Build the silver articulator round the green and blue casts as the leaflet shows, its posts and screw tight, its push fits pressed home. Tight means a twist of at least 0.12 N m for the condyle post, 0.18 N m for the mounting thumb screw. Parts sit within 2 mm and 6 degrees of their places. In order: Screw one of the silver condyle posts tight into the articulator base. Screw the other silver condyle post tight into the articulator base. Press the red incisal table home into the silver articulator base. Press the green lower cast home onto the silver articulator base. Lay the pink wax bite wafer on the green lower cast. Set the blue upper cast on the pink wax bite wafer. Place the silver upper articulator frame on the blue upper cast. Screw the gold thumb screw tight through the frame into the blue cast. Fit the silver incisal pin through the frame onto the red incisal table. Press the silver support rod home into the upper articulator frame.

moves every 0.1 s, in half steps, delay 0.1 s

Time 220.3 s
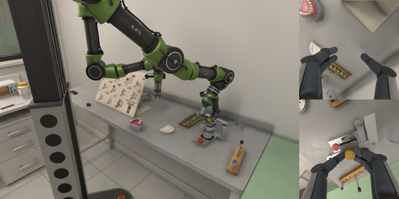C524 R580631470508600502594492532017t500483645i512517646m488517647e519545438 L517623535500600500510500599056t500537646i512464646m488464647e429578513

R498498502502634500500
R498498502502634500500
R500498502504634500500
R500498502504634500500
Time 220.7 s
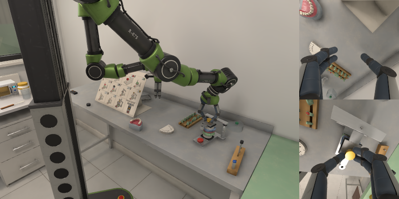C524 R580631471507600495589491454017t500483645i512517646m488517647e516551432 L517623535500600500510500599056t500537646i512464646m488464647e429578513

R502498502504636498500
R502498502502636498500
R502498502502636498500
R502498500502634498500
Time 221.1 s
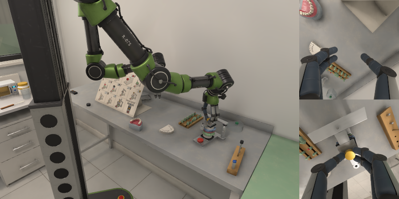C524 R581631471501600491527491404017t500483645i512517646m488517647e507560427 L517623535500600500510500599056t500537646i512464646m488464647e429578513

R502498500502634496500
R502498498502630496500
R502498498502612496500
R502498500502586496500
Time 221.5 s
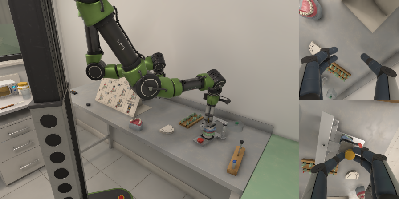C524 R581631471494600493450491414017t500482645i512517646m488516647e498566424 L517623535500600500510500599056t500537646i512464646m488464647e429578513

R500498500502552496500
R500498500
R500498500500508496500
Rt500507498i500495498m500494498
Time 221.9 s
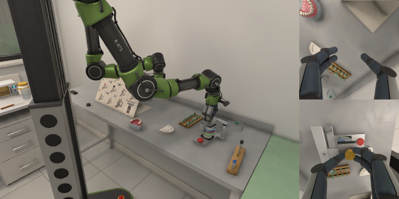C524 R581631471493600495427492433017t500482645i512517646m488516647e494568424 L517623535500600500510500599056t500537646i512464646m488464647e429578513

hold
Rt500505499i500496499m500495499
R500498500500498500500t500502500i500498500m500498500
R498498498500492500500t500499500i500501500m500501500
R498496500500476500500t500498500i500502500m500502500
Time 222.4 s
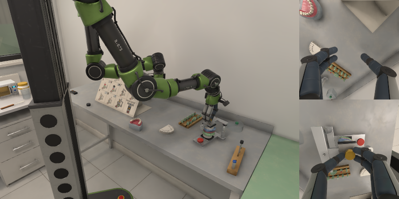C524 R581631471494600495426492433018t500482646i512518647m488517647e494568424 L517623535500600500510500599056t500537646i512464646m488464647e429578513

R498496500500454500500t500497499i500503499m500503499
R496496500500420500500t500496500i500504500m500504500
R496496498500392500500t500496500i500505500m500505500
R494496499502374500500t500496500i500503500m500504500
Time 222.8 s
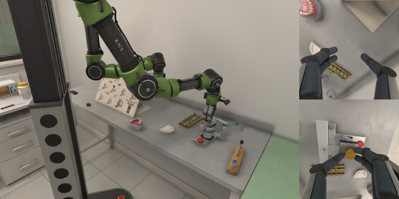C524 R581631471495600493446491417024t500479645i512521646m488520647e496567424 L517623535500600500510500599056t500537646i512464646m488464647e429578513

R496496500502366500500
R496498500502366502500
R496498500502366502500
R496498498500366502500
